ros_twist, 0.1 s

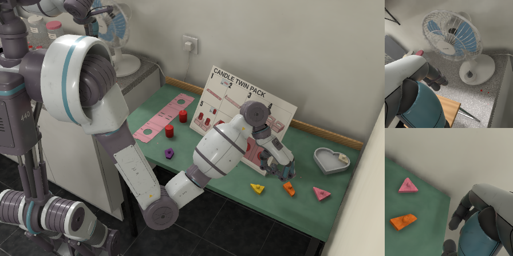R 181 -754 921, -12 5 -99, -48 -88 1, 9, tips 24 37 133, 26 79 135, 9 54 93. L 504 11 1185, 0 0 -100, -88 -48 0, 119, tips 21 14 152, 30 -130 154, 6 -130 154. Base. Camera -720 -657 1911, 73 16 -66, 21 -98 -1

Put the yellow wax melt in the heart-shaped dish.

right_twist: {linear: {x: 0.019, y: 0.049, z: -0.011}, angular: {x: 0.01, y: 0.01, z: -0.18}}
right_gripper: {position: 0.009}
right_thumb: {thumb_x: 0.000, thumb_y: 0.000, thumb_z: 0.000}
right_index: {index_x: 0.000, index_y: 0.000, index_z: 0.000}
right_middle: {middle_x: 0.000, middle_y: 0.000, middle_z: 0.000}
left_twist: {linear: {x: 0.000, y: 0.000, z: 0.000}, angular: {x: 0.00, y: 0.00, z: 0.00}}
left_gripper: {position: 0.119}
left_thumb: {thumb_x: 0.000, thumb_y: 0.000, thumb_z: 0.000}
left_index: {index_x: 0.000, index_y: 0.000, index_z: 0.000}
left_middle: {middle_x: 0.000, middle_y: 0.000, middle_z: 0.000}
cmd_vel: {linear: {x: 0.000, y: 0.000}, angular: {z: 0.00}}
